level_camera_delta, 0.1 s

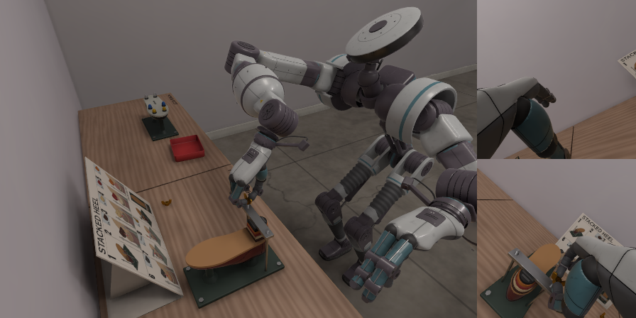R 6 572 632, -7 100 -2, -77 -7 -63, 3, tips 25 41 133, 27 72 135, 9 56 79. L 232 480 316, -50 78 -37, 63 62 46, 119, tips 21 14 152, 30 -130 154, 6 -130 154. Base. Camera 761, -2 56 83, 100 3 0

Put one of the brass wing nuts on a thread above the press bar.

R499505500499498500497t501505498i501495498m500500500 L500500500t500500500i500500500m500500500 B500500500
